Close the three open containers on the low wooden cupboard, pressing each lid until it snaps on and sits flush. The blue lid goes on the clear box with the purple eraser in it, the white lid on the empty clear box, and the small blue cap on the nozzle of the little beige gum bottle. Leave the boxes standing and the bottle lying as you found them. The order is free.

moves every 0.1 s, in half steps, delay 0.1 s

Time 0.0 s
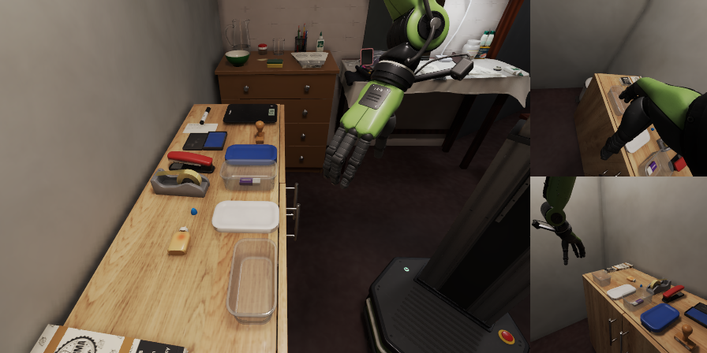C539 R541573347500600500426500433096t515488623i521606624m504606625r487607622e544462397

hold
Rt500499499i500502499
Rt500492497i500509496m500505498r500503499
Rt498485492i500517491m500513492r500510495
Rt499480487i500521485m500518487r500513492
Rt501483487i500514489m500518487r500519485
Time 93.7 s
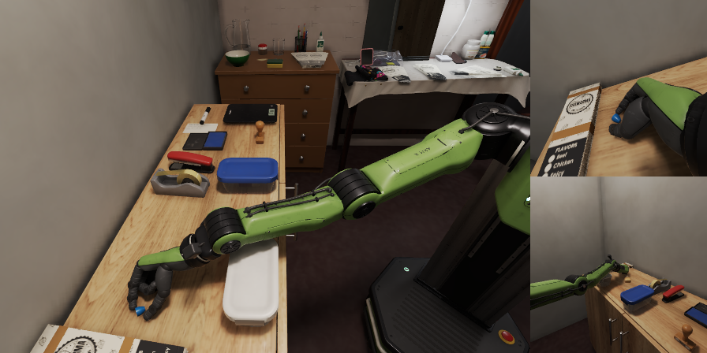C539 R438628310465567435412500547011t516527624i516563626m507544574r490540566e545602358

Rt499504500i500495500
Rt499504500i500495500
Rt499500500i500498500
Rt500504499i501495498m500500499r500500499
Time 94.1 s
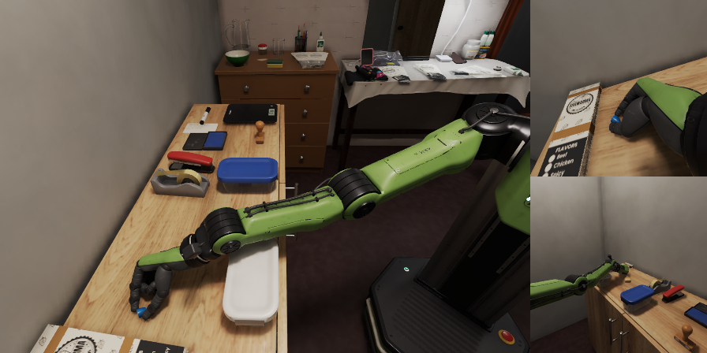C539 R438628310465567434412500547007t516529625i516559626m507544574r490540566e545602358

Rm500500497r500500497
R500500500t499506499i501494499
R500490500m500500497r500500497
R503480501m500500497r500501497
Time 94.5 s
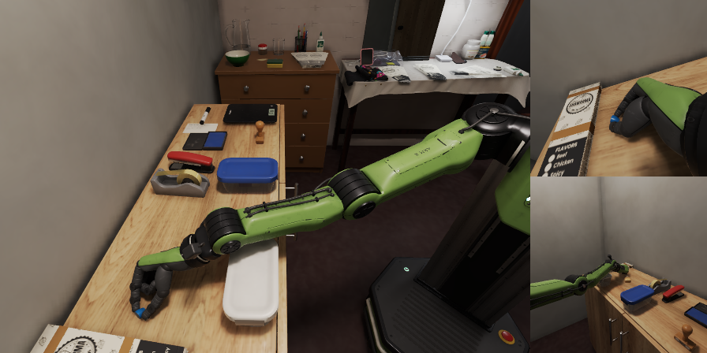C539 R438628310465567435412500547005t515531624i516557626m507544571r490540563e545602358

R508474503504500498500t501504499i501495498
R510478504506500498500
R508486503504500498500
R503494501502500499500
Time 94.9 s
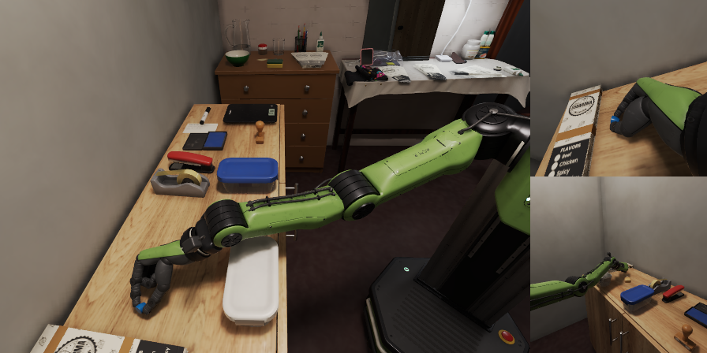C539 R439624311466569436412500547005t515530624i516556625m507544569r490541561e545604359

hold
hold
R501478502504498500500
R502456506512494502500
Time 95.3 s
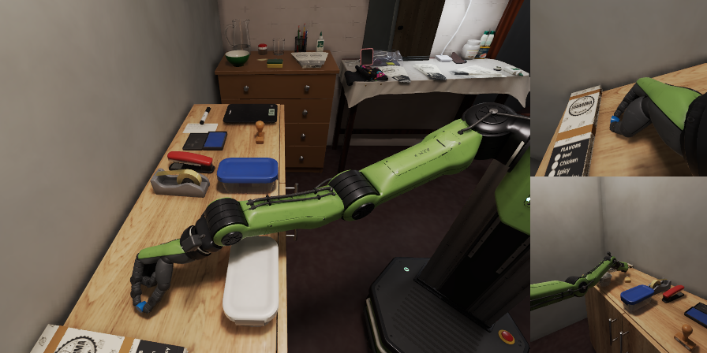C539 R440622311467570437411499546005t515530624i517556625m507544569r490541561e545603359

R506440521526486507500t501505499i500497499m500500499
R509440537541478511500
R508446553550474512500
R510456563554474510500
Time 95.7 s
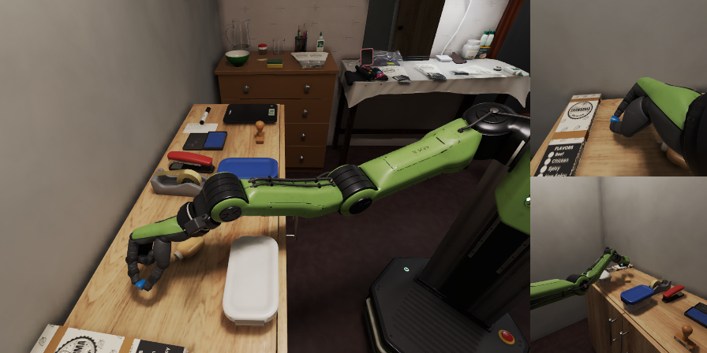C539 R441611319469583453406483531005t516531624i516557625m507544568r490541561e544601362

R514466572556474510500
R516478578558476509500
R515488580557476507500
R514496583559476506500
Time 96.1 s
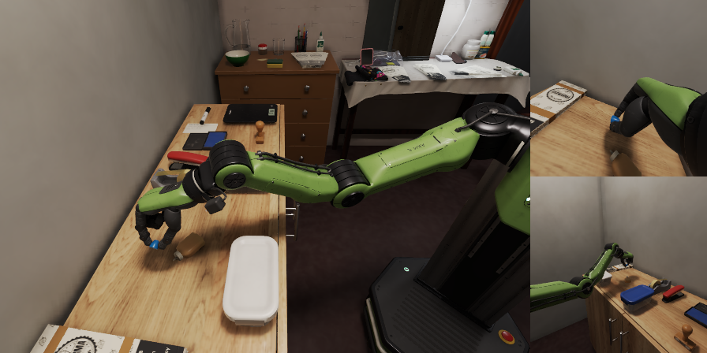C539 R444606335469593481405470507005t516531624i516557625m507544568r490541561e543602367

R516502582558478505500
R517506579558478505500
R516512578558478505500
R517520573558478505500
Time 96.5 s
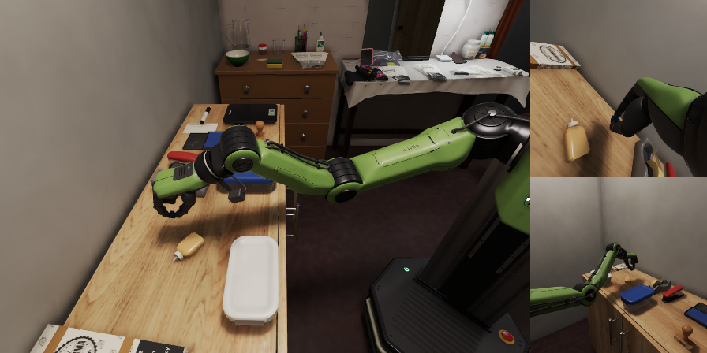C539 R447606353465592516408469477005t516531624i516557625m507544568r490541561e542607376

R516530565557476503500
R514540557558476500500
R513548547556476499500
R512552536552474500500
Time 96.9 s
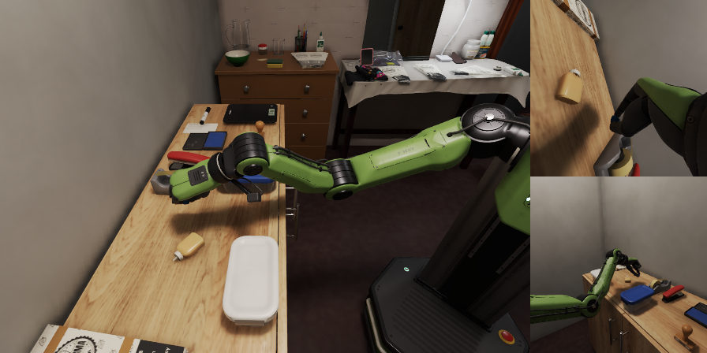C539 R450613368458578546415483451005t516531624i516557625m507544568r490541561e545615386

R511550526544476502500
R509544516535480501500
R504540509520488501500
R502538504
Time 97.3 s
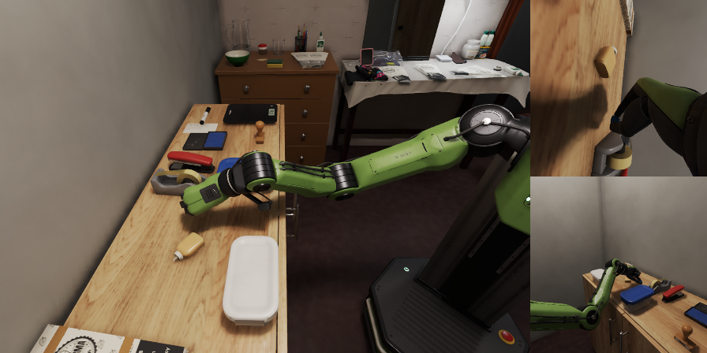C539 R451623373448561560424500435005t516531624i516557625m507544568r490541561e550624394

R500532500
R501524497
R501512497
hold
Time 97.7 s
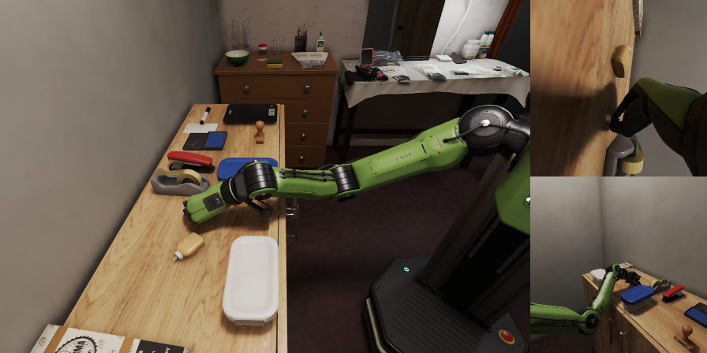C539 R451629373448561559425500434005t515531624i516557625m507544568r490541561e551626395

R500500500500500500500
hold
Rt501503499i500497499
Rt500501500i500499500
Rt500499500i500501500
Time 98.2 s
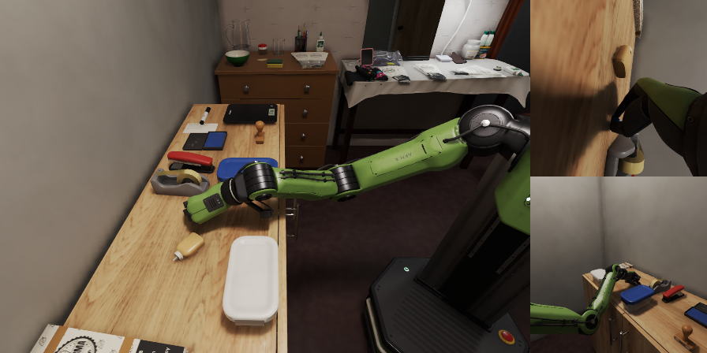C539 R451629373448561559425500434005t515530624i516557625m507544568r490541561e551626395

Rt500498500i500502500
Rt500497500i499503500
Rt500496500i499505500
Rt500489500i499514500m500500502r500499502
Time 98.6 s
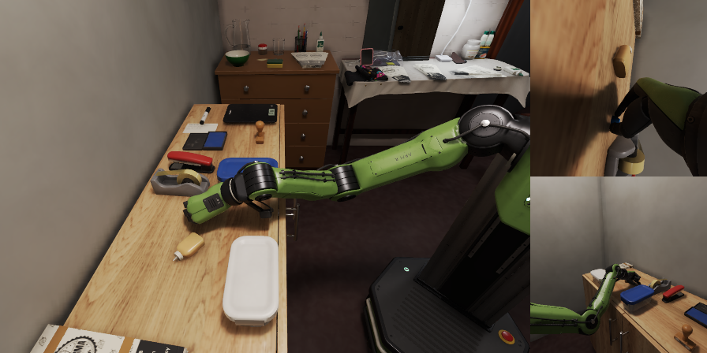C539 R451629373448561559425500434010t515527625i516560625m507544568r490541561e551626395

Rt500489500i499514500r500499504
Rm500500502
Rt500498500m500500502r500500503
Rt500501500m500500502
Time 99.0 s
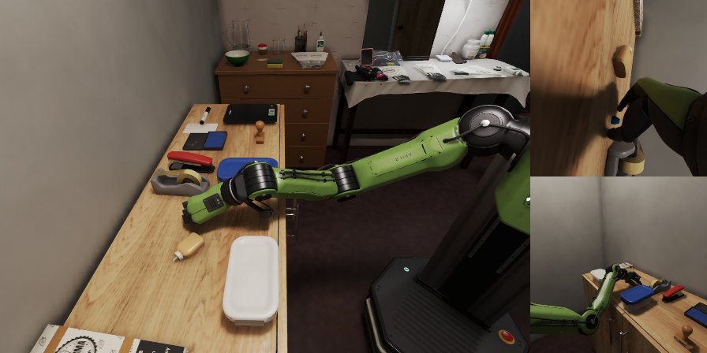C539 R451629373448561559425500434026t515518625i515574625m507544571r490540566e551626395

Rm500499504
R500496500m499500502
R500482500m499500502
R499462498500502500500m500500501
R498450496488508498500
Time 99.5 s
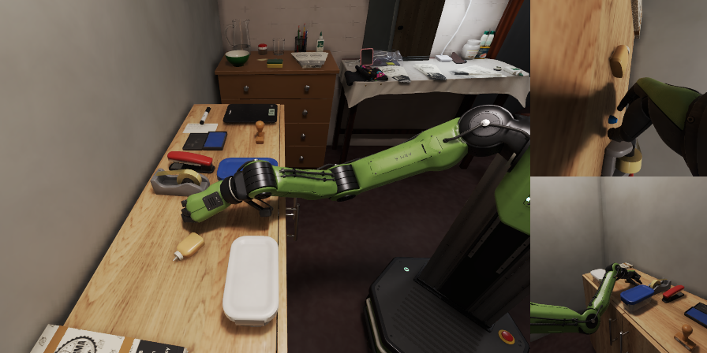C539 R451625373448561560424500435025t515518625i515574625m506543574r490540566e550625394

R497446493475516497500
R497446486462524498500
R496450480454528497500
R496458474451530496500
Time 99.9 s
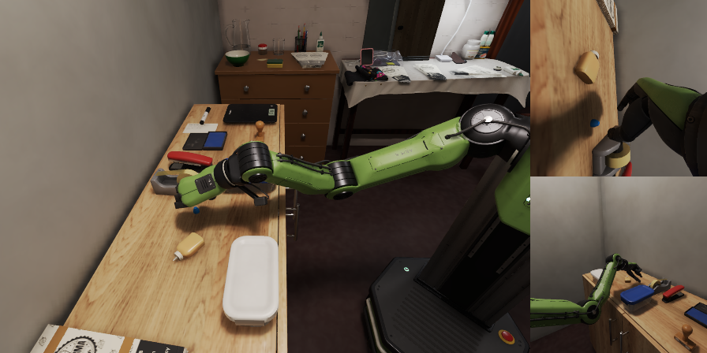C539 R451614370458576550415487449025t515518625i515574625m506543574r490540566e546617389

R494466470448530495500
R495474465448530495500
R496480463448530495500
R497488460451530496500
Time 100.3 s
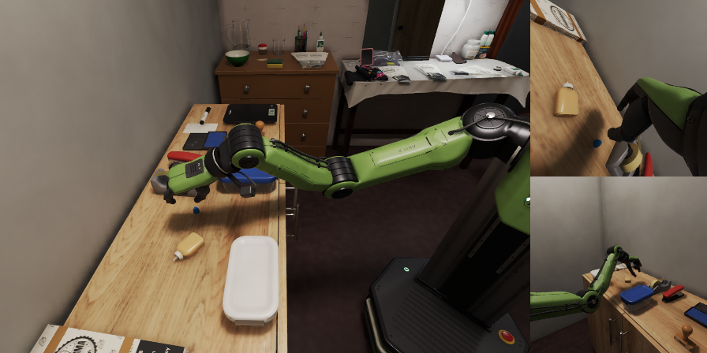C539 R450609362471592525406476477025t515518625i515574625m506543574r490540566e543610382

R496494458451530496500
R496498458450532494500
R497500456452532494500
R498506458452534494500
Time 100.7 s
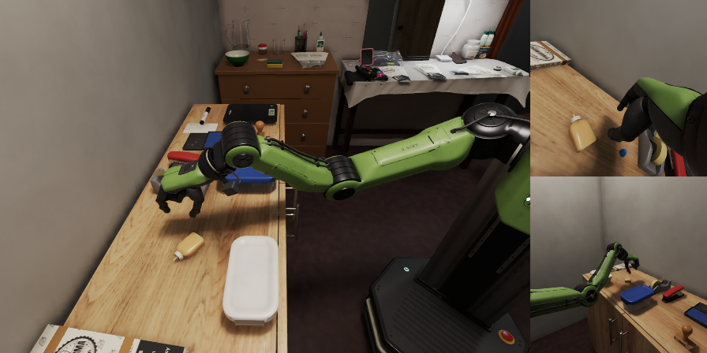C539 R450609353476597500403477505025t515518625i515574625m506543574r490540566e542607378

R496510458454534493500
R496512463456534492500
R497514467458534491500
R498516473465532493500
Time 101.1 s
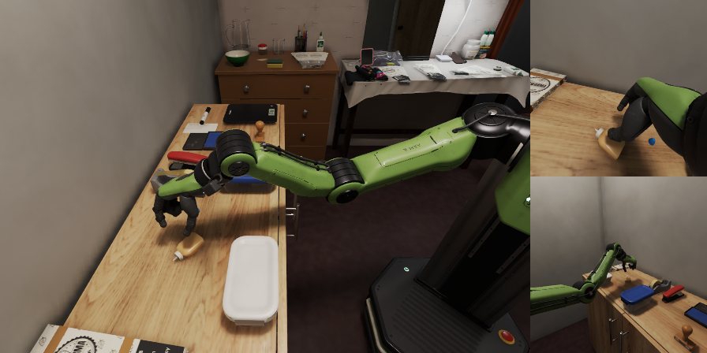C539 R449611344479594473407489535025t515518625i515574625m506543574r490540566e542606374

R499518481472526494500
R500526489483516496500
R500532496493508499500
R499522498
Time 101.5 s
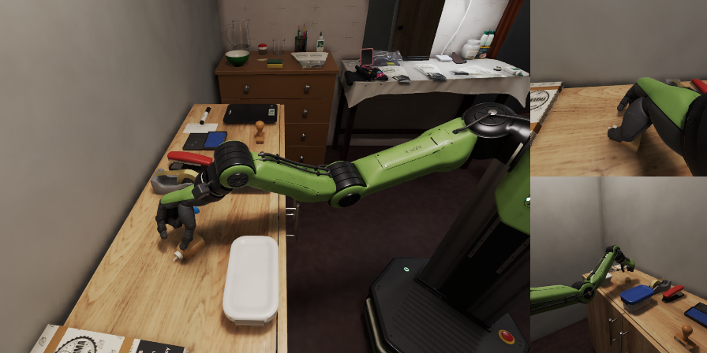C539 R449616340477589460414500551025t515518625i515574625m506543574r490540566e543608372

R500508500500500500500
hold
hold
R500516500
R500532500
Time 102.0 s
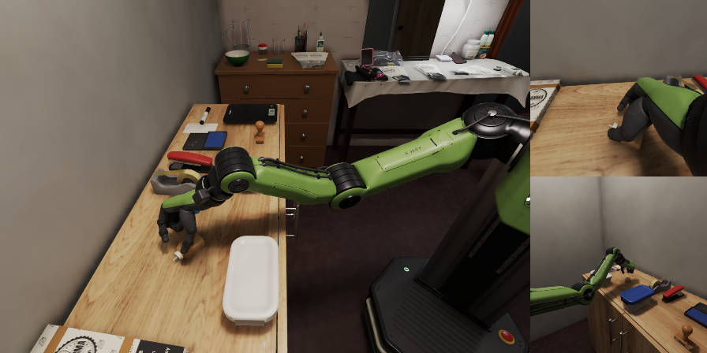C539 R449617340477589460414500551025t515518625i515574625m506543574r490540566e543608372

R499540498502500499500
R499536498
R502530499
R503522501500502500500
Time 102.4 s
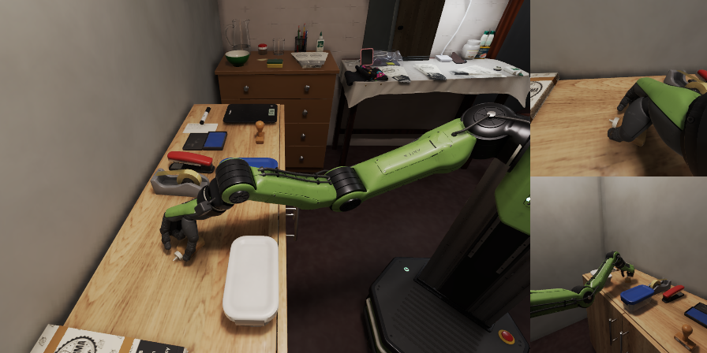C539 R449625340477589461414500551025t515518625i515574625m506543574r490540566e545612373

R500512500
hold
hold
hold
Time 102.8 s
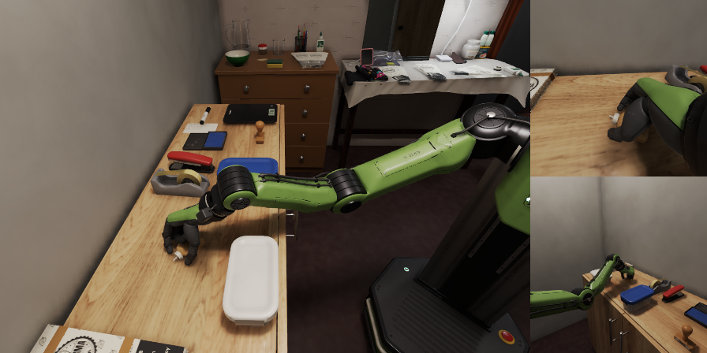C539 R449628340477589461415500552025t515518625i515574625m506543574r490540566e545613373

Rt500506500i500494500
hold
Rt500505500i500494500
Rt500505500i500494500
Rt500505500i500494500
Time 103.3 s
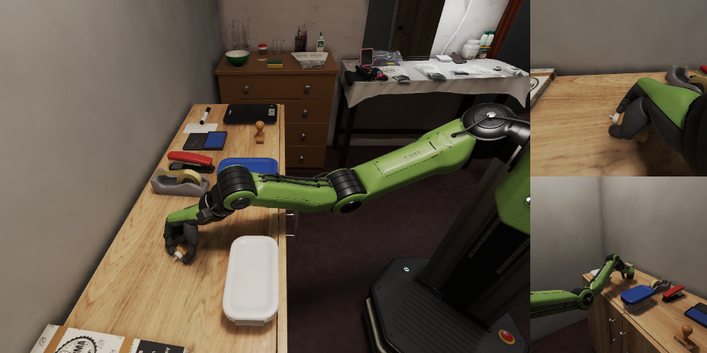C539 R449628340477589461415500552015t515525625i515567626m507543574r490540566e545613373

Rt500505500i501494500
Rt500505500i501494500
Rt500505500i501494500
Rt500503499i500496499m500500499
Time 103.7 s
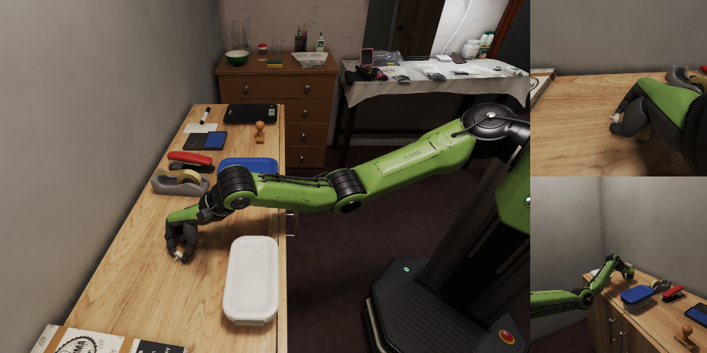C539 R449628340477589461415500552009t515529625i516562626m507543574r490540566e545613373

Rt500504498i500496498m500500497r500500498
R501490502r500500497
R503472503m500500497
R507452508t501503499r500500498
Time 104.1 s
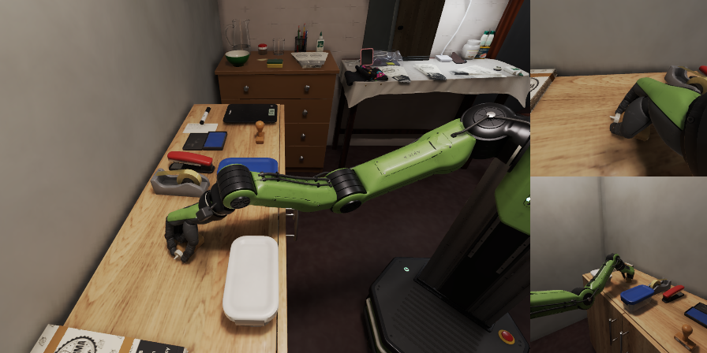C539 R449625340477589461415500552008t515529624i515562625m507544571r490540563e545612373

R512440514500504500500
R515438520502502499500
R512440519504498498500
R508456514511490495500
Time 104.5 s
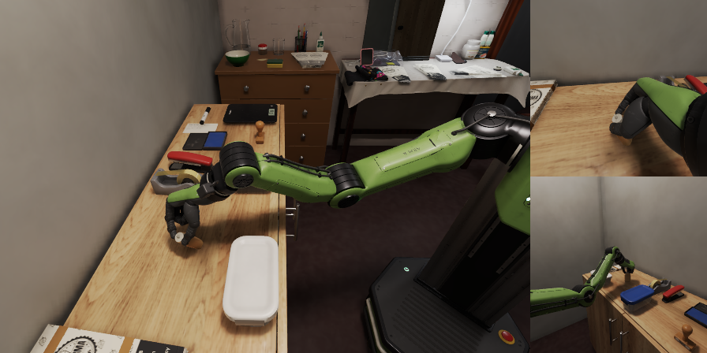C539 R451614343476590462415500553009t515529624i515561625m507544571r490540562e544610374

R501480508521478489500
R497498503526468485500
R497500499529462486500
R500498500529460491500
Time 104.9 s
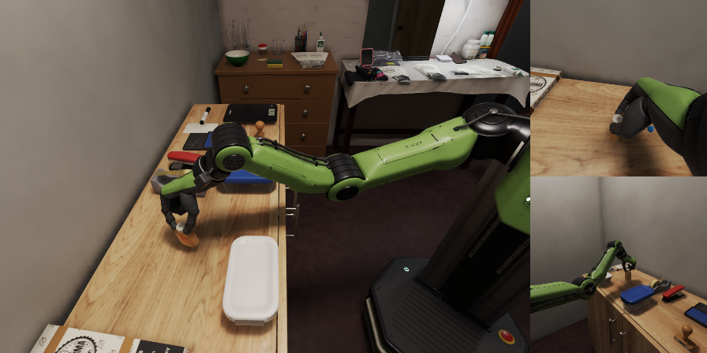C539 R452611345489596473407500537009t516529624i515561625m507544571r490540562e541602372

R498496501527460493500
R498498501526460496500
R497498499525460498500
R499498498526460500500
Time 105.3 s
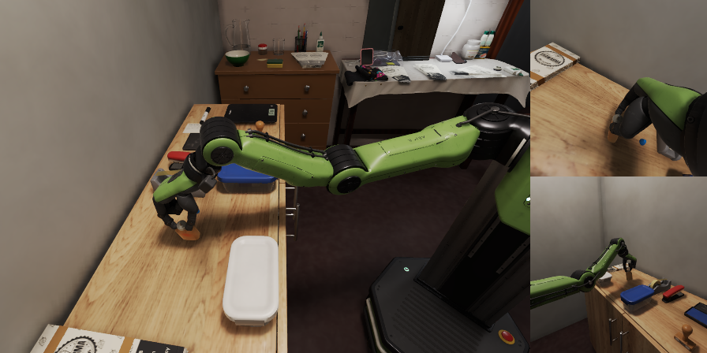C539 R452610346500600494400500504009t516529624i515561625m507544571r490540562e540593369

R500498500527460502500
R502500499528462504500
R504500498528462506500
R504502498529462508500
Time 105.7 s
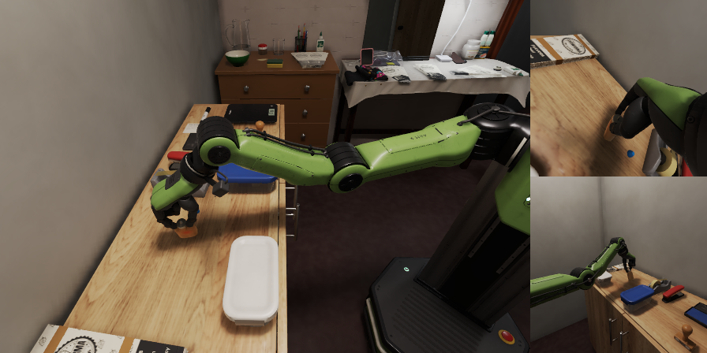C539 R452610347497599511402499479008t516529624i515561625m507544571r490540562e540591368

R503502501530464509500
R503502503531464511500
R503502503529466514500
R505504502531468518500
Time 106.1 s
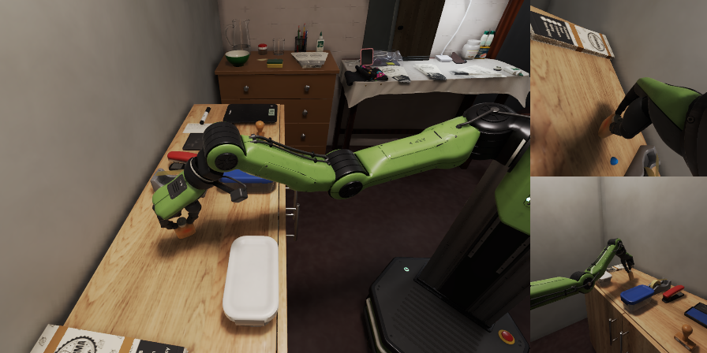C539 R452611348481593532413500450008t516529624i515561625m507544571r490540562e541598368

R505506502530468520500
R506508504531472522500
R506508504529474523500
R506508504526476522500
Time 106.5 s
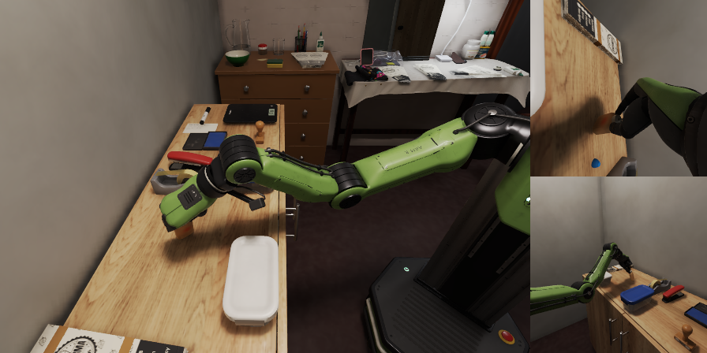C539 R452612349462581544425500434008t516529624i515561625m507544571r490540562e543607371

R503506503521482520500
R503504503512488514500
hold
Rt499503500m500500499r500501499
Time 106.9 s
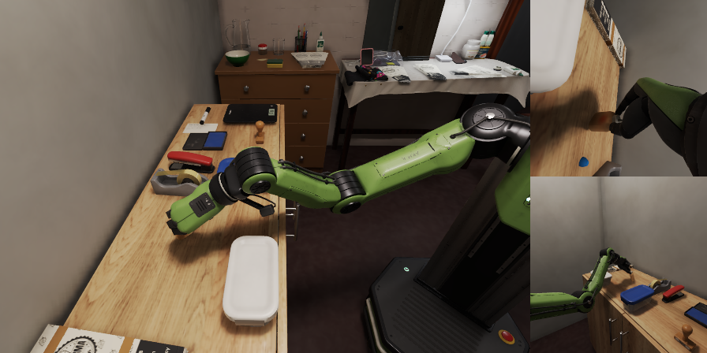C539 R452612350446569548433500426008t516529624i515561625m507544571r490540562e546616375

hold
hold
R496498502493508492500
R494496502486514486500
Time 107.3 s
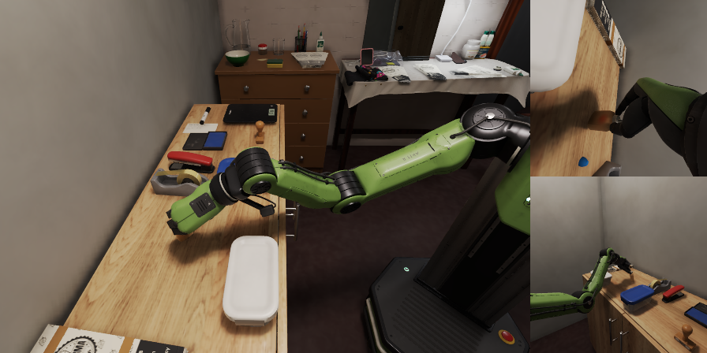C539 R452612350447570548433500426008t515529624i515561625m507544570r490541561e546616375

R494496502482518483500
R496498502482518483500
R497500499481518484500
R501506497483518485500
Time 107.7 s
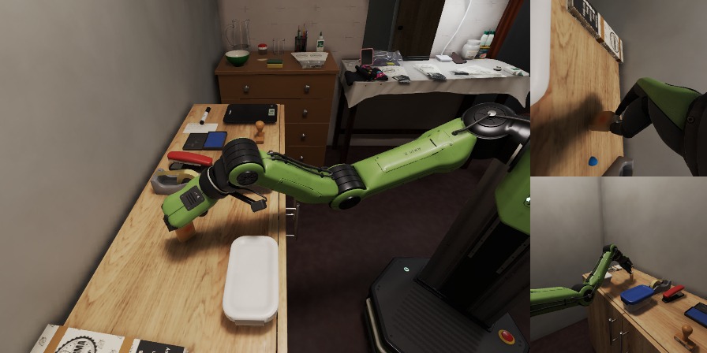C539 R452612350464583543422500437008t515529624i515561625m507544570r490541561e543608371

R502510499489512489500
R500512500496506495500
R500508500498502501500t501504499
hold
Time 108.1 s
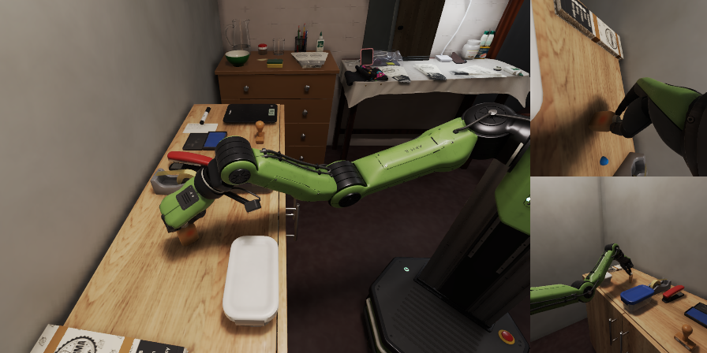C539 R452614350471587541419500442008t515529624i515561625m507544570r490541561e543606371

R500502500
hold
Rt500503500i500498500
Rt500501500i500499500
Rt500499500i500501500
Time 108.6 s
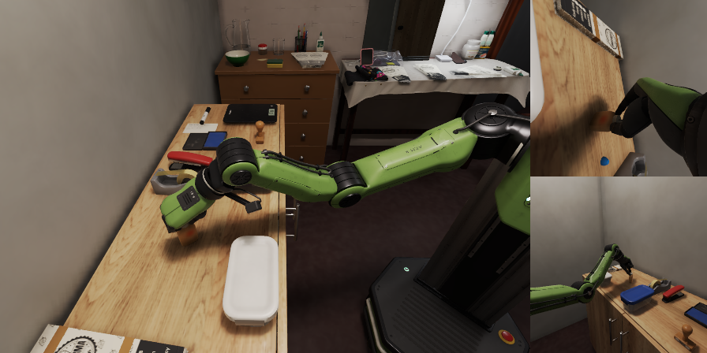C539 R452615350470586541419500442008t515529624i515561625m507544570r490541561e543607371

Rt500497500i500502500
Rt500496500i500504500
R500500500t500495500i499505500
Rt500495500i499507500m500500502r500499502
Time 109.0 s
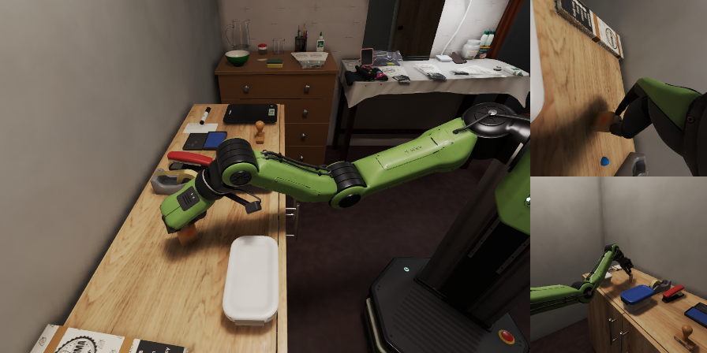C539 R452615350470586541419500442011t515527625i516563625m507544570r490541561e543607371

Ri500506500r500499503
Rt500499500m500500502r500499504
Ri500502500m499500502
R500496500m499500502
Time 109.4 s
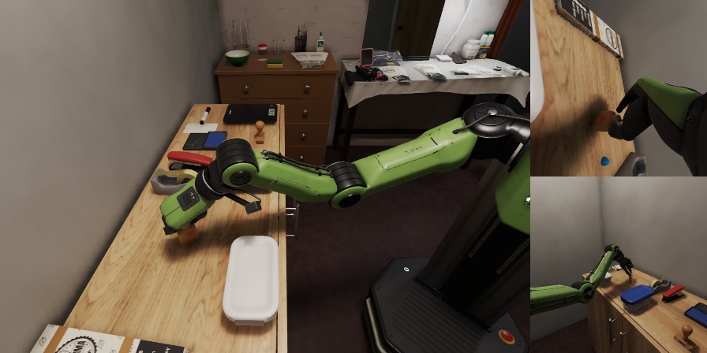C539 R452615350470586541419500442020t515522624i515570625m507544572r490540565e543607371

R500480500m500500502r500500501
R500462504
R499456529498506501500m500500501
R497466557498514501500
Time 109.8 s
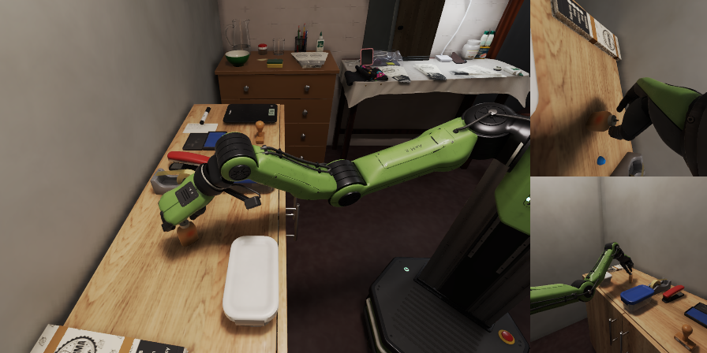C539 R452610351470587540419499442020t515522624i515571625m506543574r490540566e542603372

R495488584498522501500
R495514595500526500500
R496538581502524499500
R498552559502520499500
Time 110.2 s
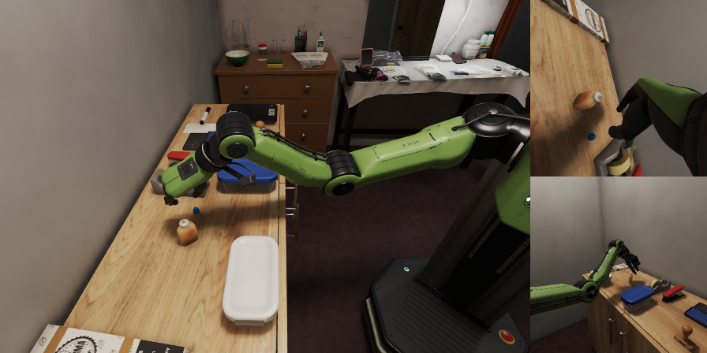C539 R451608366476587543411498454020t515522624i515571625m506543574r490540566e541603379

R498554533502514499500
R500546515
R502526506500504500500
R501508502500502500500
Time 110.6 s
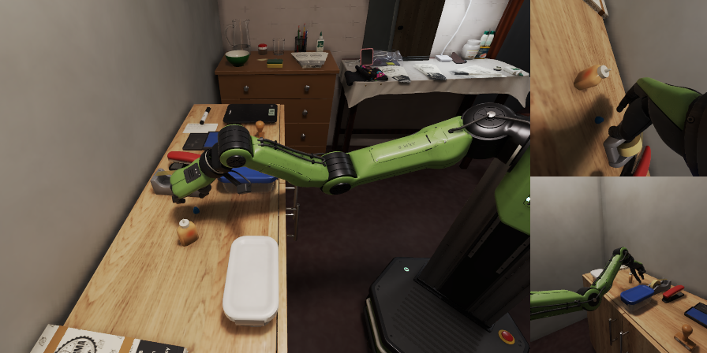C539 R451620375481587546407500463020t515522624i515571625m506543574r490540566e543610385

R500500500
hold
R501504497
R501520497
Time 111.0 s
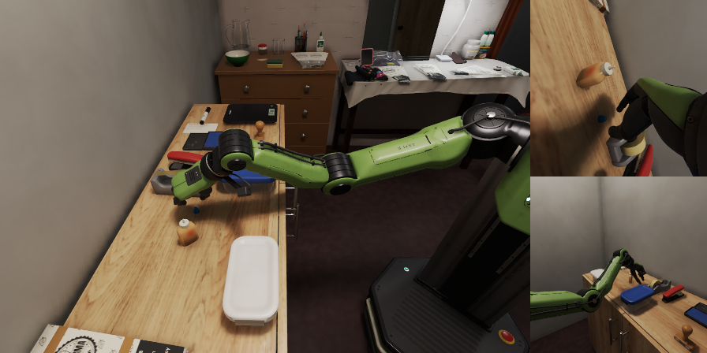C539 R451620375481587546407499464020t515522624i515571625m506543574r490540566e543610385

R501538497
R500542500
R500532500500500500500
R500516500500500500500
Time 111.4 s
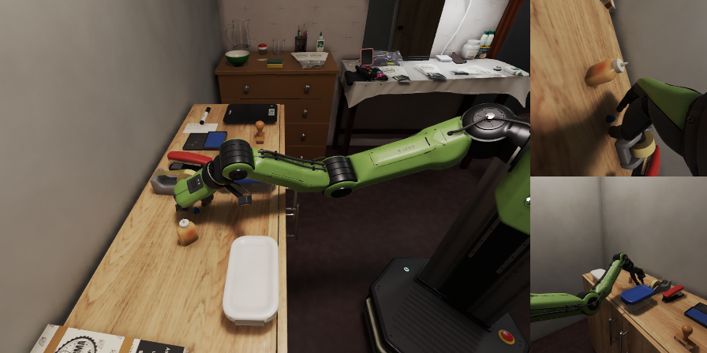C539 R451627375482587547407500464020t515522624i515571625m506543574r490540566e544614386

hold
Rt501500500
hold
Rt501504500i500496500
Rt501505500i500495500
Rt501505500
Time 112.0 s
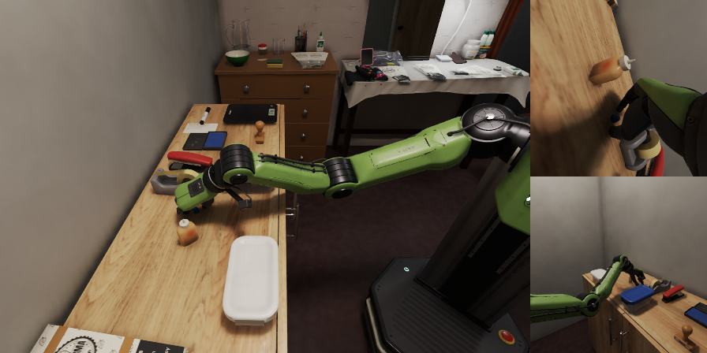C539 R451628374482587547407500464018t514524624i515570625m506543574r490540566e544614386

Rt501505500i500495500
Rt501505500i500495500
Rt500505500i500495500
Rt501505500i501494500
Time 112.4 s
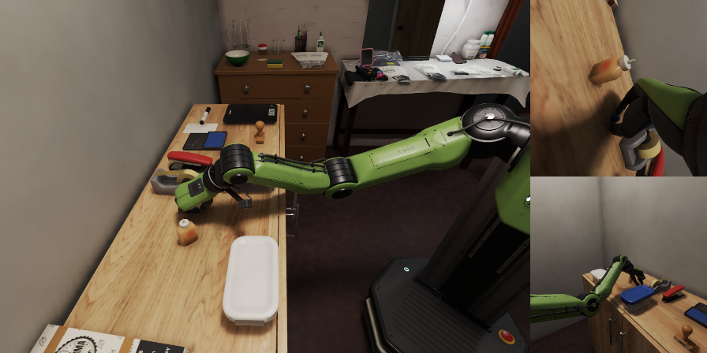C539 R451628375482587547407500464010t514529625i515565626m506543574r490540566e544614386

Rt501505500i501494500
Rt501505500i501493500
Rt500505500i501492500
Rt500502499i501495498
